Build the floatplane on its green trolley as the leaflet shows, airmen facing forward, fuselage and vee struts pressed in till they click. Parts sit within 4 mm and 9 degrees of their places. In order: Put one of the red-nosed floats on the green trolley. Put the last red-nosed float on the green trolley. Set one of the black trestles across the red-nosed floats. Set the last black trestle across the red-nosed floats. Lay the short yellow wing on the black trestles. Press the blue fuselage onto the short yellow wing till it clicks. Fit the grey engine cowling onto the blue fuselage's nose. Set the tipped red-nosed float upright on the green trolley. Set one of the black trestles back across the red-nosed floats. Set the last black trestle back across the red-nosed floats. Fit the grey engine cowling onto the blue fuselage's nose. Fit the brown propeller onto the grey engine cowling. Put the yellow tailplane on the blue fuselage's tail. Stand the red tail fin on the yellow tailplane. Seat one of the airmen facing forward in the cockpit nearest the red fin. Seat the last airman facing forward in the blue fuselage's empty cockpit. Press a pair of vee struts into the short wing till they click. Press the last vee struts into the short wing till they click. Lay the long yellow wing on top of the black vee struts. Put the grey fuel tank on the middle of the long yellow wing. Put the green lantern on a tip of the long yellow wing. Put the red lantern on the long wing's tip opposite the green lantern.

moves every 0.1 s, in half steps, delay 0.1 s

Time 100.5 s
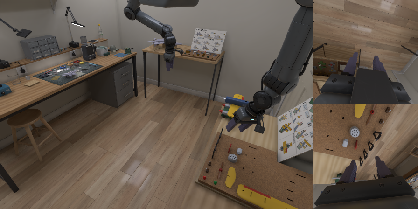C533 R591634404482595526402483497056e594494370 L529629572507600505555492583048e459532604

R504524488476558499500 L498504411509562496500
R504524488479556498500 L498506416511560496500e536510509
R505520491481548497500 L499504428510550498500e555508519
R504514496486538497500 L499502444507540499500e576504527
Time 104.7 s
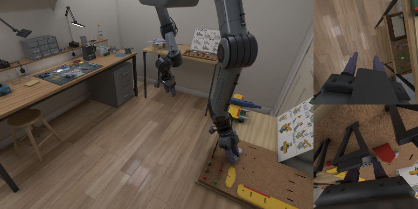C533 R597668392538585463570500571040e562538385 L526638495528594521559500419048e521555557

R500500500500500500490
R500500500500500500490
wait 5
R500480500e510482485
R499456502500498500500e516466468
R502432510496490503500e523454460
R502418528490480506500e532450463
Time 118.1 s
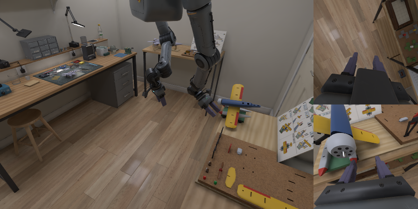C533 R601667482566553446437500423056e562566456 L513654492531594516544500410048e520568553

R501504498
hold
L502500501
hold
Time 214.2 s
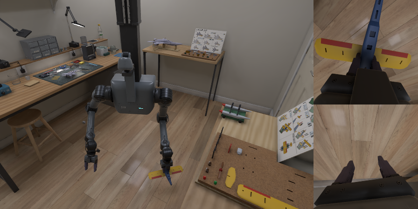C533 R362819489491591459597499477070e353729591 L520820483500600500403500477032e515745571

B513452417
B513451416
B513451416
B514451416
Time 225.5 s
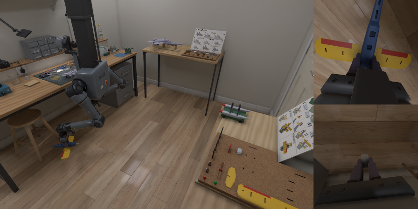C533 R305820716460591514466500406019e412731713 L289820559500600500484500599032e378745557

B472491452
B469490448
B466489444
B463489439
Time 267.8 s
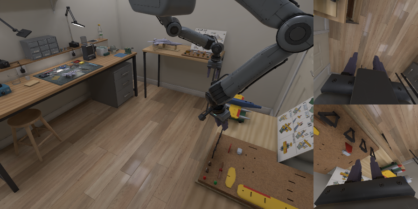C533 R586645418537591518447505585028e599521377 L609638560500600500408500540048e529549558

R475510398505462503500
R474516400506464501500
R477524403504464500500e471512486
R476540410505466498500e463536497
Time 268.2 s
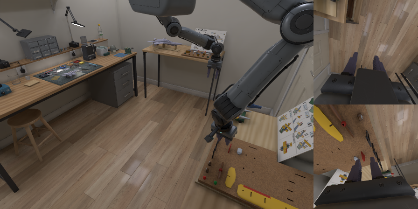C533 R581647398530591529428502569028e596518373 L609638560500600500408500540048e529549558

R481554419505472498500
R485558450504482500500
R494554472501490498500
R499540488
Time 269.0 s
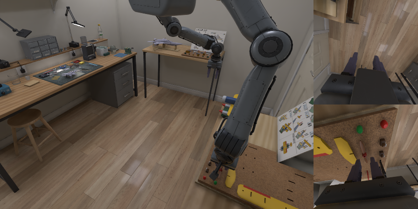C533 R576664379523589539414500550028e581535376 L609638560500600500408500540048e529549558

hold
R500502500
R500514500
R500524500
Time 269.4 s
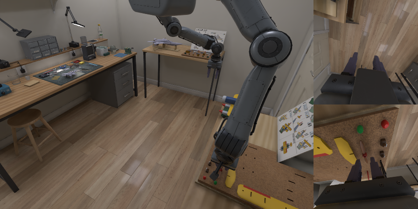C533 R577664379523589539413500550028e581535376 L609638560500600500408500540048e529549558

R499522502499500502500
R500516500
R503508499
hold
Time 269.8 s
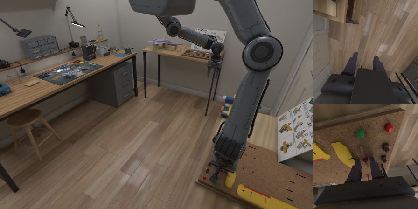C533 R577669380522589539413500550028e578539378 L609638560500600500408500540048e529549558

hold
R500500500500500500472
hold
hold
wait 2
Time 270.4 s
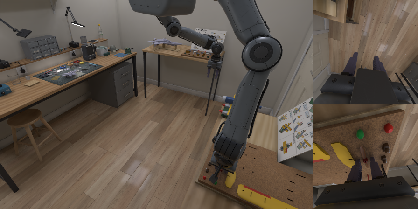C533 R577669380522589539413500550018e578539378 L609638560500600500408500540048e529549558

hold
hold
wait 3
R500482500
R501460503498498499500
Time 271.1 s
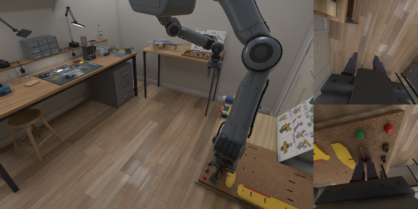C533 R577669380522589539413500550013e578539378 L609638560500600500408500540048e529549558

R507436513496494494500
R509422531494492490500e561430481
R511426555486486484500e552430481
R516438575480480477500e533442483
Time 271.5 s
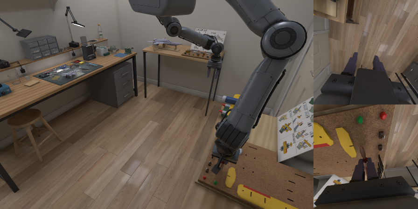C533 R578656383525590537412505547013e588527374 L609638560500600500408500540048e529549558

R518454588477476475500
R521470596473474473500
R522482598469474473500
R521488600468474475500
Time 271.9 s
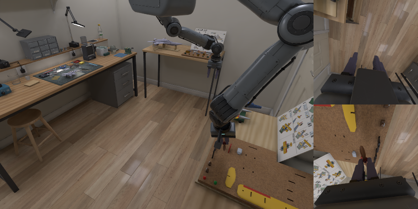C533 R582645401536590526409529528013e594519372 L609638560500600500408500540048e529549558

R522490598466474478500
R522494598463476479500e505562552
R521496600461476480500
R521498600461476480500
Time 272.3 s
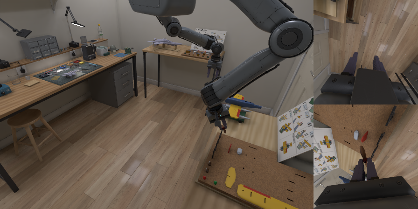C533 R587643426550586508414550496013e596534385 L609638560500600500408500540048e529549558

R521502596460476482500
R517506594461478485500e503580631
R511506575470484489500e538548656
R515502555477488493500e547516638
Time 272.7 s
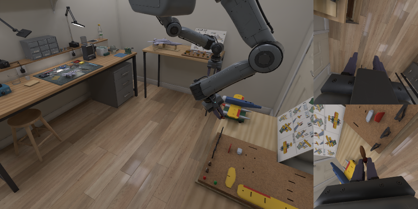C533 R591643447559580494423554467013e598549412 L608638560500600500408500540048e529549558

R519500539479490492500e532502597
R512502538480490495500e514500565
R511504550479490494500e504504549
R515506573468486493500e491512549
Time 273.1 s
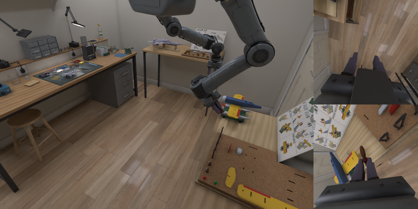C533 R594643456564576488428552454013e602549426 L609638560500600500408500540048e529549558

R520508593460482491500
R519512599457482492500
R518514597456482494500
R520514598455482495500
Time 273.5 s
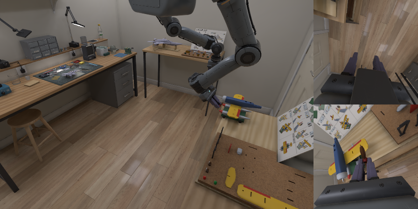C533 R598645475571566475438540432013e596554439 L609638560500600500408500540048e529549558

R520514598456486498500
R517514594458488499500
R516514580462490499500
R518512558471492499500
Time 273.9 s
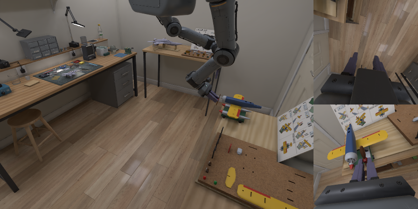C533 R602649496576553462447515416013e580560456 L609638560500600500408500540048e529549558

R518508536481494502500
R518504513490496502500
R513502500
R508500497
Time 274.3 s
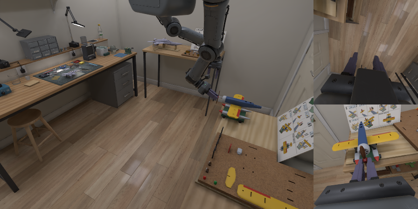C533 R606650505577547457451500413013e568559469 L609638560500600500408500540048e529549558

hold
hold
hold
R504500497
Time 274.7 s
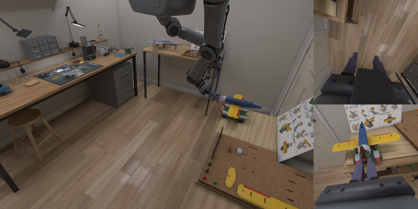C533 R607650505577547457451500413013e569559468 L609638560500600500408500540048e529549558

R507500495498500499500
R507500495
R506500496
R506500496
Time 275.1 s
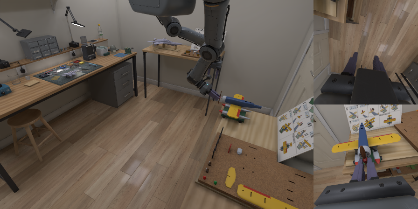C533 R608651504577546457451500413013e570559468 L609638560500600500408500540048e529549558

R508498497
hold
hold
R501500498
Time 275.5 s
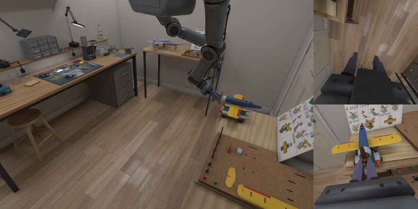C533 R609650503577547457451500413013e571559467 L609638560500600500408500540048e529549558

hold
hold
hold
R504500497
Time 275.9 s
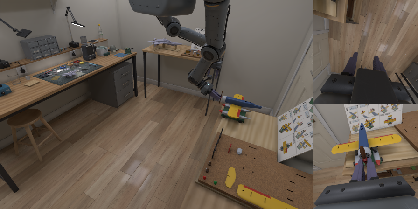C533 R609650503577547457451500413013e571559467 L609638560500600500408500540048e529549558

R509500496
R510500494
R506500496
R504500497
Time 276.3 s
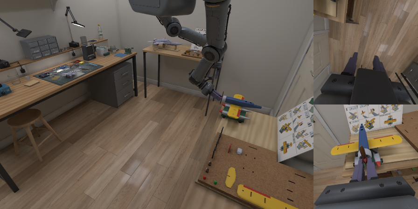C533 R611650502577546457451500413013e572559466 L609638560500600500408500540048e529549558

hold
R502500501
hold
hold
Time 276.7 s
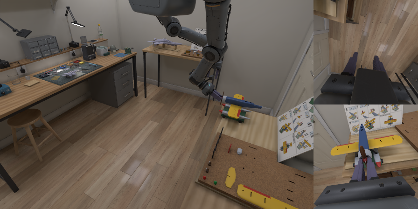C533 R611650502577546457451500413013e572559466 L609638560500600500408500540048e529549558

hold
hold
R500502500500500500515
hold
hold
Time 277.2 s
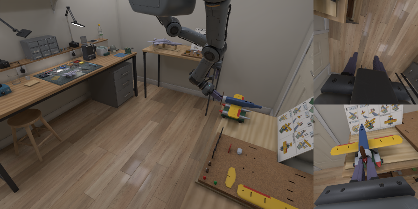C533 R611651502577546457451500413013e572559466 L609638560500600500408500540048e529549558

hold
hold
hold
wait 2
R485490508 L493500519
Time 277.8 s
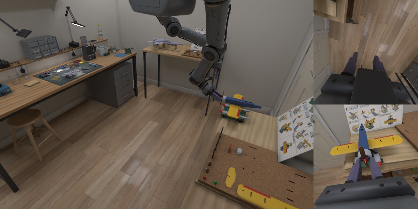C533 R611651502577546457451500413028e572559466 L609638560500600500408500540048e529549558

R468480515 L482500540
R455474513503500504500 L468500567
R455474495504500509500 L464500585
R464480457509498518500e561498437 L458500596
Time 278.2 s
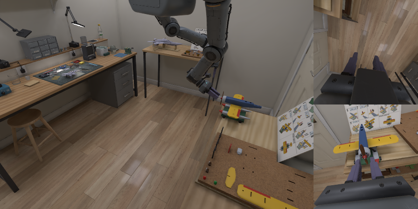C533 R603646504576549458452500412028e577559463 L604638571500600500408500540048e524550564

R473486421514500525515 L457500599e470500541
R480490398516500530500 L455502598
R483492393517500533500 L457500599
R483492395517500533500 L458498600
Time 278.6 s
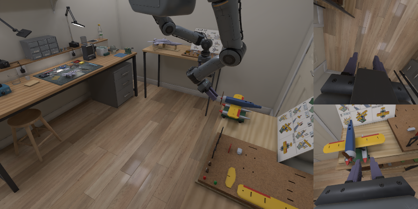C533 R598643490567565464452500412028e590557446 L595638590500600500408500540048e519550572

R483492400517500533500 L458500597
R488492418514500525500 L464500580
R491494437511502519500 L471500562
R496498464507500513500 L482500540
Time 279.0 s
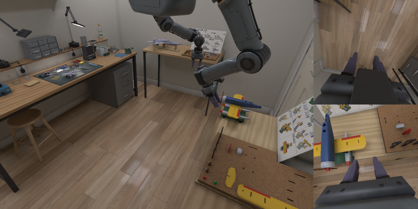C533 R594641469549583473452500412043e594552415 L586638611500600500408500540048e517545581

R497500479 L491500522
R500500491502500501500 L497500510
hold
hold
